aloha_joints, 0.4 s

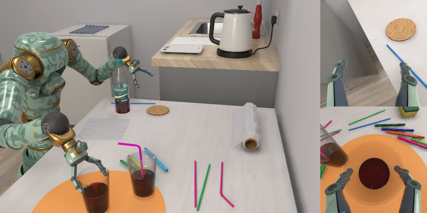R joints 39 57 0 79 44 -71 101, 497 -504 96, 63 -26 -73, -38 -93 0, 68, tips 0 -40 96, 0 39 97. L joints 15 43 10 135 45 -89 81, 407 254 94, 70 -10 -71, -45 -84 -32, 83, tips 0 50 97, 0 -49 96. Torso joints 237. Camera 820 -1070 575, -23 88 -41, 97 24 -3
[0.259, 0.758, 0.171, 2.363, 0.779, -1.557, 1.414, 1.00, 0.000, 0.050, 0.097, 0.000, -0.049, 0.096, 0.685, 0.998, 0.005, 1.376, 0.766, -1.243, 1.771, 0.81, 0.000, -0.040, 0.096, 0.000, 0.039, 0.097, 0.237]

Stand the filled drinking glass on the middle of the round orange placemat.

[0.259, 0.758, 0.171, 2.364, 0.779, -1.558, 1.414, 1.00, 0.000, 0.049, 0.097, 0.000, -0.050, 0.097, 0.685, 0.998, 0.005, 1.375, 0.767, -1.242, 1.770, 1.00, 0.000, -0.051, 0.096, 0.000, 0.050, 0.097, 0.237]
